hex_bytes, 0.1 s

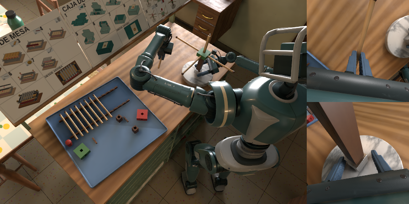R 327 1057 920, -85 52 -6, -7 0 100, 67. L 87 922 891, 3 99 16, 97 1 -24, 9. Base. Camera 1916, 4 84 54, 100 -4 0

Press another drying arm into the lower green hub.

80080080080080080065393987478D7E57F7852FFF800800800
